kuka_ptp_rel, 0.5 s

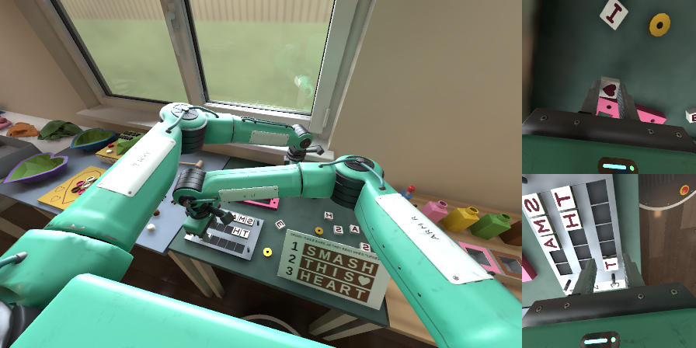R joints 83 -16 -95 90 -97 87 20, 369 238 72, 0 0 -100, -100 7 0, 40. L joints 94 8 -112 68 102 -71 -24, 686 7 52, 1 0 -100, -99 -16 -1, 27. Torso joints 590. Base. Camera 137 20 586, 71 16 -69, 22 -97 0

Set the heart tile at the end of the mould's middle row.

R: PTP_REL {A1 4.93, A2 17.77, A3 5.48, A4 19.07, A5 5.28, A6 4.13, A7 0.05}
L: PTP_REL {A1 7.78, A2 14.28, A3 -5.65, A4 21.78, A5 -0.67, A6 4.42, A7 52.36}
L: GRIP(16.9)
